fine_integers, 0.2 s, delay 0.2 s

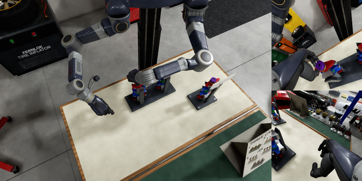R 473 -335 200, -19 29 -94, 83 56 1, 29, tips 16 17 107, 16 77 108, 6 43 74, -10 40 66, -21 39 60. L 348 -156 240, 0 -2 -100, 90 43 -1, 14, tips 8 -34 122, 23 -68 126, 5 -58 123, -10 -42 57, -22 -41 52. Base. Camera 888 -215 1094, -49 5 -87, 13 99 -2
47343,-33489,20021,-13180,-24948,-2430,2858,1559,1660,10678,1592,7714,10807,605,4323,7404,-960,3986,6611,-2146,3858,5969,34776,-15571,24012,16697,26543,-225,1417,777,-3353,12174,2297,-6789,12555,530,-5751,12273,-973,-4160,5681,-2151,-4081,5151,0,0,0

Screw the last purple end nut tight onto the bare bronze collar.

47258,-33230,20215,-13195,-24970,-2413,2868,1555,1656,10676,1587,7719,10802,608,4328,7326,-963,3981,6606,-2128,3855,5974,34536,-14978,24065,16942,26463,-28,0,1198,-5000,11687,2241,-5416,12252,543,-5069,12074,-1053,-4225,5566,-2120,-4086,5121,1,7,2
